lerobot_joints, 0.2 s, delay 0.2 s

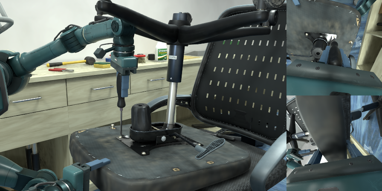R joints 18 52 -33 101 -45 28 8, 513 -163 608, 55 83 -9, -8 -6 -100, 73. L joints 115 1 -105 49 116 -104 74, 539 37 802, -6 12 -99, -48 87 13, 30. Torso joints 61. Camera 667 -841 988, -7 97 -22, 100 7 -1
{"right_j1.pos": 17.8, "right_j2.pos": 51.6, "right_j3.pos": -32.8, "right_j4.pos": 101.0, "right_j5.pos": -45.0, "right_j6.pos": 27.8, "right_j7.pos": 7.6, "right_grip.pos": 66, "left_j1.pos": 115.4, "left_j2.pos": 0.8, "left_j3.pos": -104.9, "left_j4.pos": 48.5, "left_j5.pos": 116.2, "left_j6.pos": -103.9, "left_j7.pos": 74.5, "left_grip.pos": 27, "t1.pos": 61.0}

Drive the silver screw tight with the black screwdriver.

{"right_j1.pos": 17.5, "right_j2.pos": 51.3, "right_j3.pos": -32.5, "right_j4.pos": 100.7, "right_j5.pos": -44.8, "right_j6.pos": 28.4, "right_j7.pos": 7.1, "right_grip.pos": 57, "left_j1.pos": 118.4, "left_j2.pos": 0.4, "left_j3.pos": -111.5, "left_j4.pos": 49.7, "left_j5.pos": 122.5, "left_j6.pos": -101.0, "left_j7.pos": 126.4, "left_grip.pos": 0, "t1.pos": 61.9}
